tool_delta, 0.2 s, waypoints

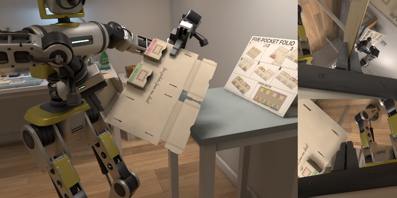R -154 232 624, 22 84 49, -90 37 -23, 1. L 79 134 868, -45 53 -72, 13 -76 -64, 1. Camera 1191, -2 33 95, 100 6 0

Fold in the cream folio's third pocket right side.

R498492500500500447499 L500500500500500500499
